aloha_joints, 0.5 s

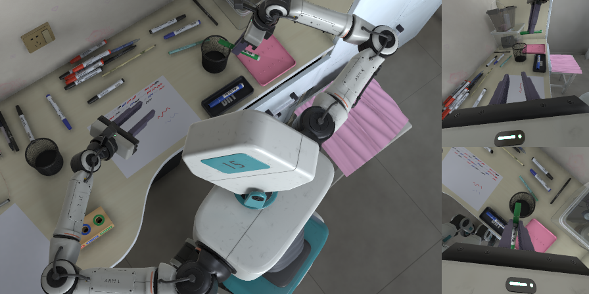R joints 97 95 -81 121 -81 86 12, 376 -393 926, 26 16 -95, 28 -96 -9, 14. L joints 77 38 -89 98 -49 32 -59, 471 -71 900, 3 -91 -40, -100 -4 0, 34. Torso joints 272. Base. Camera 15 337 2335, 14 -30 -94, -80 -60 7
[1.342, 0.663, -1.557, 1.715, -0.854, 0.553, -1.035, 0.27, 1.693, 1.653, -1.416, 2.120, -1.409, 1.506, 0.213, 0.11, 0.272, 0.000, 0.000, 0.000]

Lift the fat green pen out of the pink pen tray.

[1.366, 0.668, -1.589, 1.757, -0.884, 0.518, -0.992, 0.27, 1.740, 1.345, -1.481, 1.990, -1.193, 1.360, -0.306, 0.00, 0.273, 0.000, 0.000, 0.000]
